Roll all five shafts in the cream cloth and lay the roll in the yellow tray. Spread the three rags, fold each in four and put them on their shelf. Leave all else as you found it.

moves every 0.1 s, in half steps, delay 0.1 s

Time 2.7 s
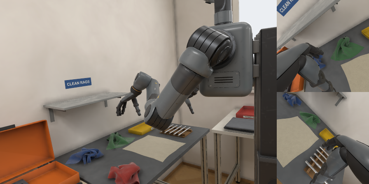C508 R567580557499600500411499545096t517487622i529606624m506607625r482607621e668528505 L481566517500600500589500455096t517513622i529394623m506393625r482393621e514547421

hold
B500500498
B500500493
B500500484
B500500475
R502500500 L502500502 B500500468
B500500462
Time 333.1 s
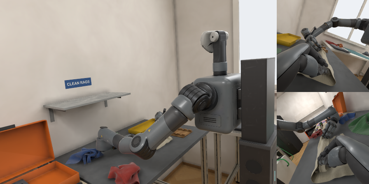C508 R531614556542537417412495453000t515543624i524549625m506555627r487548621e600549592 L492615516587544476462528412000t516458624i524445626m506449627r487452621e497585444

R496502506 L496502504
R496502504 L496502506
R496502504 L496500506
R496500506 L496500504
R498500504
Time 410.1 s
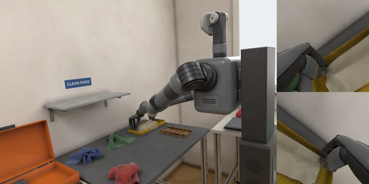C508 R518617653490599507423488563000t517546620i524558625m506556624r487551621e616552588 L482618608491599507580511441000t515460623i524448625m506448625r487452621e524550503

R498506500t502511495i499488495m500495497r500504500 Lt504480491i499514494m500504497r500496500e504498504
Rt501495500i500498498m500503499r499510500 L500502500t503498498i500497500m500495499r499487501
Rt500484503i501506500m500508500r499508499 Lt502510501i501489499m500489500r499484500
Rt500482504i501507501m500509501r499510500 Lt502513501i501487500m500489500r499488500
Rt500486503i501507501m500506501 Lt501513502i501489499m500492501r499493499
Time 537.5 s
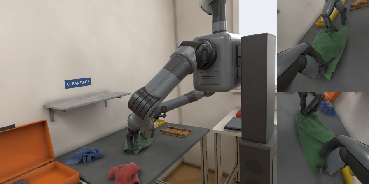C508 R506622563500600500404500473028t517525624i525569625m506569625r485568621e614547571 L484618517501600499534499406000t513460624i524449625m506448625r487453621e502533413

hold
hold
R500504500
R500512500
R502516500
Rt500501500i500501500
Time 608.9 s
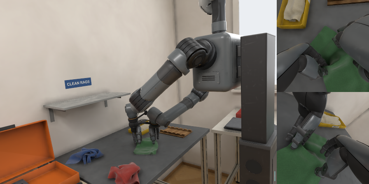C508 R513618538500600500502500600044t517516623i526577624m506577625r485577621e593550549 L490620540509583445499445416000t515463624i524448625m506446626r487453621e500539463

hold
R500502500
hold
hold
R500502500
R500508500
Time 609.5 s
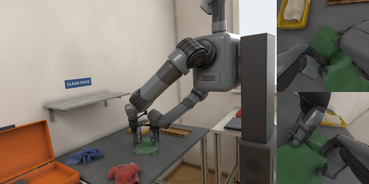C508 R513620538499600500502500600044t517516623i526577624m506577625r485577621e592550549 L490620540509583445499445416000t515463624i524448625m506446626r487453621e500539463

R500512500
R500512500
R500512500
hold
R502510500
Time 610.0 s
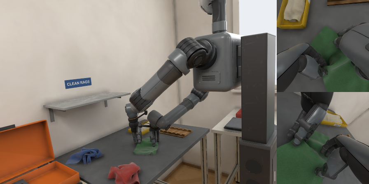C508 R513622538499600500502500600044t517517623i526577624m506577624r485577621e592550548 L491620540509583445499445416000t515463624i524448625m506446626r487453621e500539463

hold
R502508500
Ri500500501
hold
Rm500501501
hold
Rt500499501
R502508502500500500500i500501500
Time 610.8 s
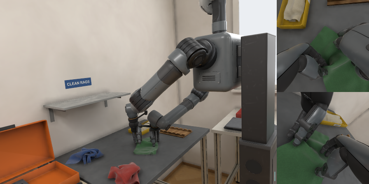C508 R513622538499600501502499600044t517517624i526577625m506577624r485577621e592550548 L491620540509583445499445416000t515463624i524448625m506446626r487453621e500539463

R502508500502500500500
Ri500501499
Rt500503500i500496499m500497500r500497500
R500510502500500498500t500505500i499494500m500495500r500495500
Ri500496500m500495500r500495500
R502508502t501506500i500496500m500495500r500494500
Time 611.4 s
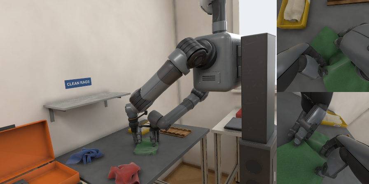C508 R512622537499600501501499600039t516518624i526573625m506574625r485573621e592550548 L491620540509583445499445416000t515463624i524448625m506446626r487453621e500539463

Ri500495500m500495500r500494500
Rt501506500m500495500r501494500 L500500502
Rt500506500i500495500m500495500r501494500
Rt500507499i500495500m500495500r501494500
Rt500507499i500495500m500495500r501494500
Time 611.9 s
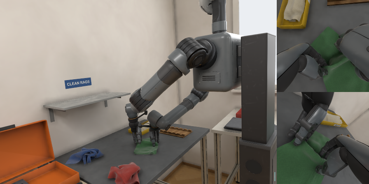C508 R513622537499600501501499600025t516524624i525566625m506565625r486563621e592550548 L491620540509583445499445416000t515463624i524448625m506446626r487453621e500539463

R502510504t501506500i500495500m500495500r501494500
Rt501505500i499495500m500495500r501494500
Rt501505500i499494500m500495500r501494500
R502508504t501507500i499494500m500495500r501494499
Rt501502499i499493499m500495500r501494499
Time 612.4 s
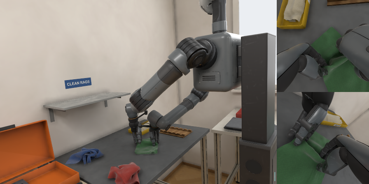C508 R513622537499600501501499600012t516529624i524558625m506558624r487554621e592550548 L491620540509583445499445416000t515463624i524448625m506446626r487453621e500539463

Ri499493499m500495500r501494500
Ri499494500m500495500
Ri500495500m500495500
R502508500i500495499m500495500
Rt500502500i500498499m500499500
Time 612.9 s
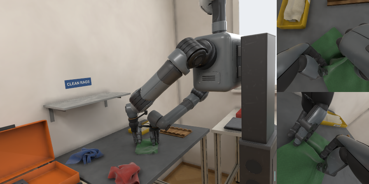C508 R513622538500600501501499600006t517529623i524551625m506551624r487548621e592550548 L491620540509583445499445416000t515463624i524448625m506446626r487453621e500539463

Rt501514497i499493497m500498498
Rt502525492i499487494m500495497
Rt503532487i499484492m500492496
R502510502
Rt504531487m500492496
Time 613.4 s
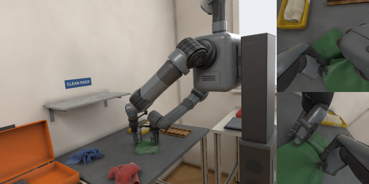C508 R513622538499600501501499600000t517532623i524548624m506549623r487548621e592550548 L491620540509583445499445416000t515463624i524448625m506446626r487453621e500539463

R502508502i499482491
hold
Rt503530488
hold
Rm500491496
hold
Rt503530487
R502510502
hold
hold
R502508502
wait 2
R502498502502500500500 L498492500
R502486502504500500500 L498484502
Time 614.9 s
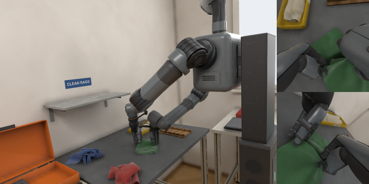C508 R513622538499600502501498600000t517533623i524549624m506549624r487548621e592550548 L491619540509583445499445416000t515463624i524448625m506446626r487453621e500538463

R502476502506500498500 L498480502502500500500
R502472500t504531487 L500480500
R502472500504500500500 L500480500502500500500
R500472500506500500500 L500480502
R500474500 L500480500502500500500
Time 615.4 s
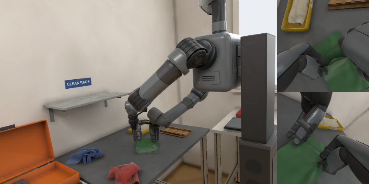C508 R513614538500600506501494600000t517534623i524549625m506549625r487548621e592550549 L491614541509584447499446416000t515463624i524448625m506446626r487453621e498537461

R500476498504500500500m500490495 L498484500
R502486500 L498492500
hold
hold
R500500500
hold
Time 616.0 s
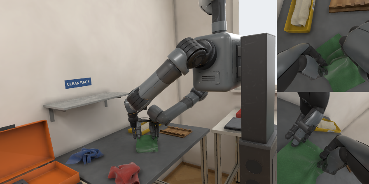C508 R513611538500600508501492600000t517534623i524549625m506549625r487548621e592550550 L490611541509584447499447415000t515463624i524448625m506446626r487453621e497537460

R500498500 L500496500
R500482500 L500480498502500500500
R500464500e499492516 L500464498
R500452502500500502500 L500452496500502502500
R498444502500500504500 L502444498500502504500
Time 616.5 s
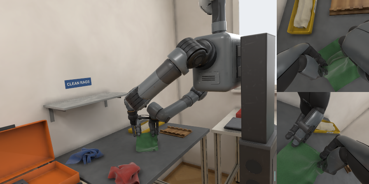C508 R513603538499600508502492600000t517534623i524549625m506549625r487548621e592548553 L490603540508585448499448415000t515463624i524448625m506446626r487453621e495535457

R498442502500498504500 L502442498502502504500
R498442502 L500442496502500502500
R496446502502494502500e493480526 L498444492502496502500
R492450504504488504500e471442559 L498450492502490502500
R494464506506484502500e471438559 L496466490504486500500
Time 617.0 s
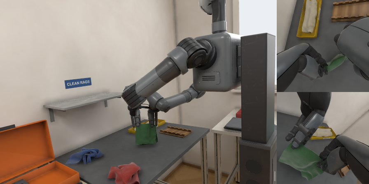C508 R512589539495599509496491599000t517534623i524549625m506549625r487548621e590542561 L490589539507587450503450413000t515463624i524448625m506446626r487453621e492531453

R494480508506484500500e486462535 L494480490506482500500
R494488504504482500500 L492486490506480500500
R494488502504480500500 L495488488504480500500
R494488504506480500500 L497488488504482500500
R492488504506480500500 L496488490506482500500e497496476
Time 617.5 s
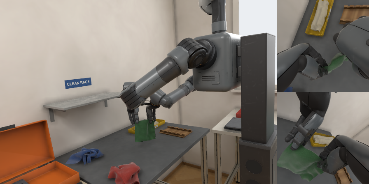C508 R510585540493599513479485597000t517534623i524549625m506549625r487548621e588535568 L489585536515589457518455413000t515463624i524448625m506446626r487453621e491531446

R494490506506482502500 L494490490506480502500
R494490506506482502500 L494490490504480502500
R494488504504480502500 L495490488504482500500
R492488504504480502500 L495488488506482502500
R492490504506482502500 L496488490506480502500
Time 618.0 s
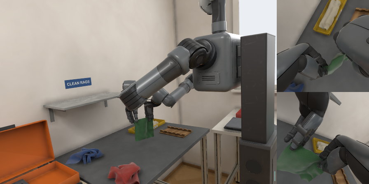C508 R508582542488598517461479590000t517534623i524549625m506549625r487548621e589531573 L488582533521592466537461416000t515463624i524448625m506446626r487453621e492531439

R492490504506482502500e501478518 L496490490504480502500
R490492504504480502500 L496492490504482502500
R488492505504480504500 L494492492504482502500
R490494504504480504500 L494492492504480502500
R490492506504480502500 L496492490504480504500
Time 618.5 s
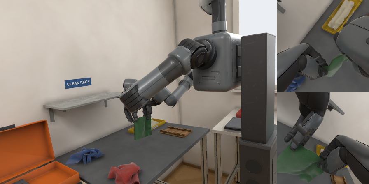C508 R505580543482597518447475581000t517534623i524549625m506549625r487548621e590526577 L487580531524593473551464422000t515463624i524448625m506446626r487453621e493531434

R488492505504482502500 L498492490504482504500
R488492503504482504500 L496492492504482502500
R488492503504480504500 L494494492504480502500
R488492505504480504500e505478516 L496492492504480504500
R490494506504480504500 L498492492504480504500
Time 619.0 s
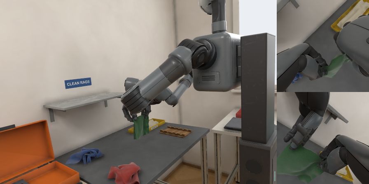C508 R501578544476595519434470569000t517534623i524550625m506549625r487548621e592521581 L486578529525595482566469431000t515463624i524448625m506446626r487453621e494532430

R490492506504482504500 L496492492504482504500
R492492506502484504500 L496494492502484504500
R494494504502486504500 L498496494502488502500
L500498496502494502500
L500498498
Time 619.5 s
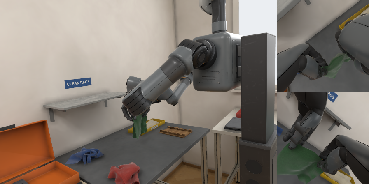C508 R499576545470594517427466559000t517534623i524550625m506548625r487548621e594518584 L485576528524596488575473440000t515463624i524448625m506446626r487453621e496533428

R500500500
hold
hold
hold
hold
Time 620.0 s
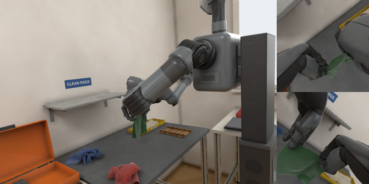C508 R499576545470594517427466559000t517534623i524550625m506548625r487548621e594518584 L485576528524596488575474440000t515463624i524448625m506446626r487453621e496533428

hold
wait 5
R500498500 L500498500
R500490500e498484500 L500490500e498486500
R500476500e498470500 L500476500e498472500
R500462500e500460500 L500462498e500462500
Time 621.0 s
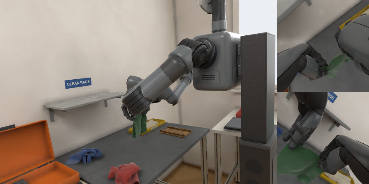C508 R499573545470594517427466559000t517534623i524550625m506548625r487548621e594515584 L485572528524596488575473440000t515463624i524448625m506446626r487453621e495530428

R502452500e500456502 L500452498e498456500
R502446500e502454502 L500448500e496456502
R500452502e502458502 L500454500e498458502
R500460502e500460500 L500458500e500460500
R500462502e500460500 L500460500e500460500
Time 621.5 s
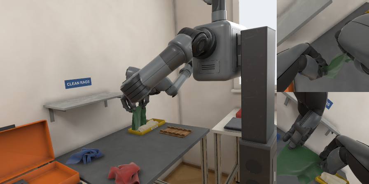C508 R499561545470594517427466559000t517534623i524550625m506548625r487548621e594504585 L485561528524596488575473440000t515463624i524448625m506446626r487453621e495519428

R500460500e500460500 L500460500e500460500
R502458500e500460500 L500460498e500460500
R502460500e500460500 L500460498e500460500
R500462500e500462500 L500460500e500460500
R500462500e500462500 L500460500e500460500
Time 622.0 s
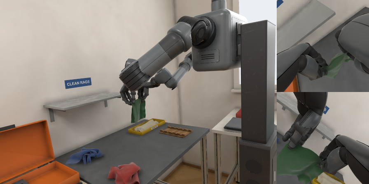C508 R499550545470594517427466559000t517534623i524550625m506548625r487548621e594493585 L485549528524596488575474440000t515463624i524448625m506446626r487453621e495508428

R500462500e500460500 L500462500e500462500
R500462502e500462500 L500464500e500462500
R502464500e500462500 L500464500e500462500
R502470500e500464498 L500470498e502464500
R500482500e500474498 L500482498e504474498
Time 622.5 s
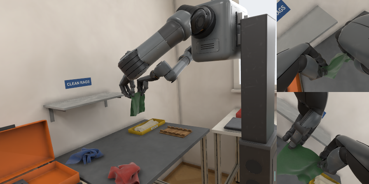C508 R499540545470594517427466559000t517534623i524550625m506548625r487548621e594482585 L485540528524596488575474440000t515463624i524448625m506446626r487453621e495497428

Re500490498 Le502490500
hold
L500500500
hold
hold
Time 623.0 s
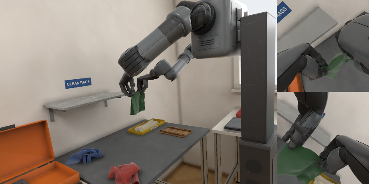C508 R499539545470594517427466559000t517534623i524550625m506548625r487548621e594481584 L485539528524596488575473440000t515463624i524448625m506446626r487453621e495496427

R502498500
hold
hold
hold
hold
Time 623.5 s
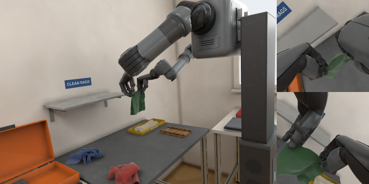C508 R499539545470594517427466559000t517534623i524550625m506548625r487548621e594481584 L485539528524596488575474440000t515463624i524448625m506446626r487453621e495496428

hold
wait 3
R498482502504500504500 L498482502504500504500
R496464504510500508500 L496464504508500510500
R494448506511500514500 L494450506509500514500
R492440508513498517500 L492442506513498517500
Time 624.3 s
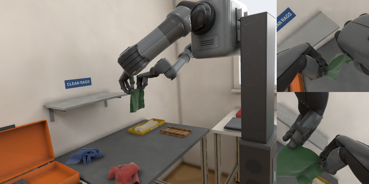C508 R498532546464591522429458557000t517534623i524550625m506548625r487548621e594480585 L484533529518598492577481439000t514463624i524448625m506446626r487453621e495495427

R492438510513500517500e496476508 L492436508515498519500
R490438508513500517500e492474506 L492438508513500519500
R488438509513500515500e494476506 L488438509511500516500
R483440513511500512500e496478506 L484438511511500514500
R481442515509500512500e498478506 L481438515511502512500
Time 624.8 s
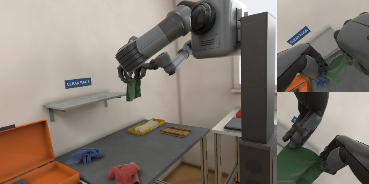C508 R494515549452582532436442551000t517534623i524550625m506548625r487548621e593473587 L480515532502600505579502438000t514463624i524448625m506446626r487453621e493491426

R479442517507500512500e498476506 L479442517509500512500
R473448521508500510500e494476504 L475446521509500512500
R467456527508500508500 L469456527508500510500
R461470534506500506500 L459470532506500506500
R454482538504500504500 L452482536504500504500
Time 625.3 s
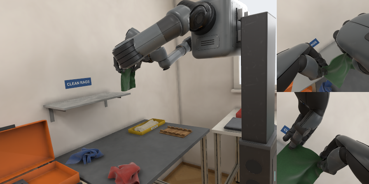C508 R484502556445574538442433546000t517534623i524550625m506548625r487548621e591468588 L470502540492599513578514439000t514462624i524448625m506445627r487453621e490488431

R459492534e492490498 L459492532504500504500
R471496525502498502500e492490498 L469496525
R488498511e498494500 L484498511m500514493
R498498502500500502500
hold
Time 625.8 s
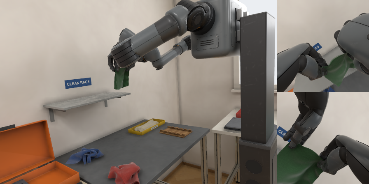C508 R479501561444573539443432546000t517534623i524550625m506548625r487548621e590466587 L465501544490599514577516439000t514462624i524448625m506445627r487453621e488487435

L502500498
hold
hold
hold
hold
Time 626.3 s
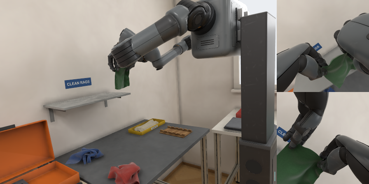C508 R479501561444573538443432546000t517534623i524550625m506548625r487548621e590466587 L465501544490599514577516439000t514462624i524448625m506445627r487453621e488487435

hold
hold
hold
hold
hold
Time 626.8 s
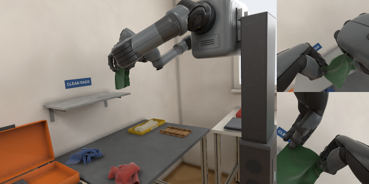C508 R479501561444573538443432546000t517534623i524550625m506548625r487548621e590466587 L465501544490599514577516439000t514462624i524448625m506445627r487453621e488487435

hold
R490500510502500502500 L488500509502500502500
R475498521 L475500519502500504500
R463500528502500504500 L463500526502500504500
R457500534504500504500e484496491 L457500532504500504500e493492522
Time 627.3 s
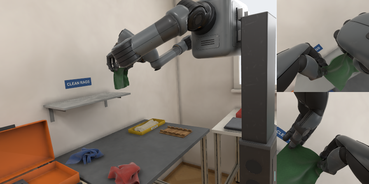C508 R474501564442572539444430545000t517534623i524550625m506548625r487548621e588467586 L460501548488598515577519439000t514462624i524448625m506445627r487453621e488487438

R454500536504500504500e482496489 L454502536506500504500
R456498536504500506500e481498487 L455502534504502506500
R459498534504500506500 L457498532504502506500
R459496534506500504500 L457498532506500506500
R457498534506500506500 L455500532506500506500
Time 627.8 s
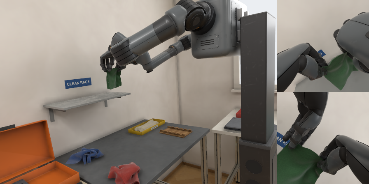C508 R461501574440568542447426542000t517534623i524550625m506548625r487548621e583467582 L447501557484597519576525439000t514462624i524448625m506445627r487453621e487485446

R454498536504500506500 L455500534504500506500
R456500536504500504500e475500479 L455502534504500504500
R456500536504500504500e475496477 L455502534506500504500
R457502534504500506500 L455504534506500506500
R459502534504500506500 L457506534504500506500
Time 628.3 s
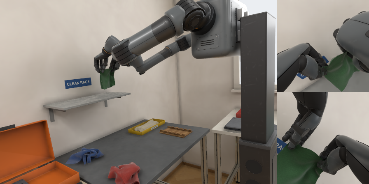C508 R449501583437563545451423540000t517534623i524550625m506548625r487548621e576468575 L435502567480595523574530440000t514462624i524448625m506445627r487453621e487484455

R458504536504500504500 L457506534504500504500
R458506536504500504500 L459504532504500504500
R467506531 L465506529504500504500
R475504521502500502500 L473506521
R488500511 L486502509
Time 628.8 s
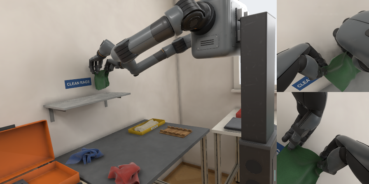C508 R438503592435560546453420538000t517534623i524550625m506548625r487548621e568472564 L425503575477594525573534441000t514462624i524448625m506445627r487453621e488482466

hold
hold
hold
L500500500500500502500
L498500500
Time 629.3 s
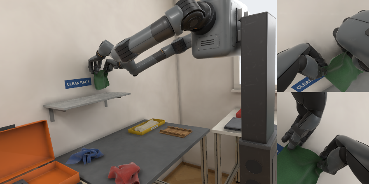C508 R438503592435560546453420538000t517534623i524550625m506548625r487548621e568472563 L424503575476594525573535441000t514462624i524448625m506445627r487453621e488482466

hold
hold
hold
hold
hold
R504512498500498502500 L504512496
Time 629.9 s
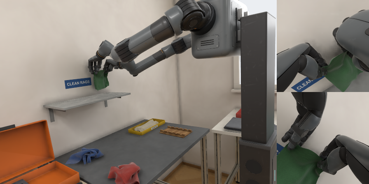C508 R438503592435560546453420538000t517534623i524550625m506548625r487548621e568472563 L424503575476594525573535441000t514462624i524448625m506445627r487453621e488482466

R508526496 L506526492
R512530493502500502500 L510532490502498502500e503516480
R516528489 L515528487
R521524485502500502500 L519524483502500502500
R523522485 L523522483
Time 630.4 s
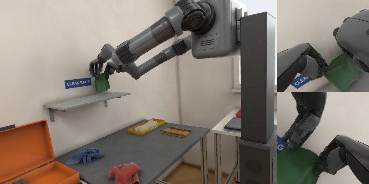C508 R441509590434559546454419537000t517534623i524550625m506548625r487548621e570475565 L427510573475593526573536442000t514462624i524448625m506445627r487453621e489486461

R523518485502500502500e511500516 L523520481502500502500
R525516485502500502500 L523518481
R525518483502500502500 L523518481502500502500
R523518481 L523518479
R523518483502500502500 L525520479
